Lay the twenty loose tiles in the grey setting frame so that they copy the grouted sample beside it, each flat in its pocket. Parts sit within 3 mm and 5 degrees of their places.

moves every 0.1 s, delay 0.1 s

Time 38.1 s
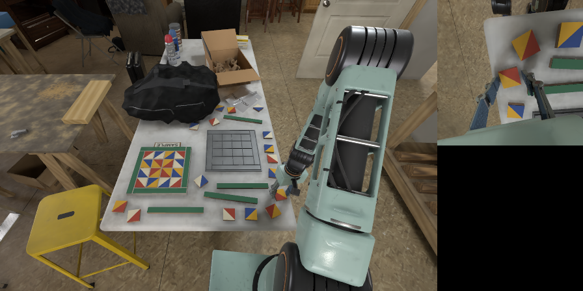C550 R568692341500600500402500483061e559537322

hold
hold
hold
hold
R500500500500500500496
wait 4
R500493500
R500484501
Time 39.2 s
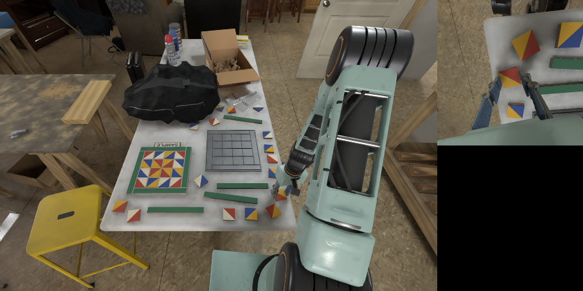C550 R568692341500600500402500483047e560537322

R495477507
R489475515500501500500
R480480528500502499500
R472487540500503499500
R466494547500504500500
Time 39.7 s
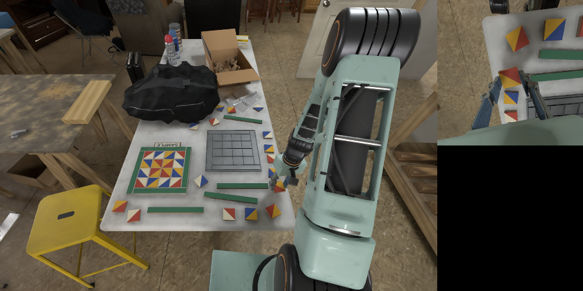C550 R563681348500600500401500484047e551529318

R465498549500504500500
R465500549501504500500
R465500549501504500500
R465501549501504500500
R465502550501504500500
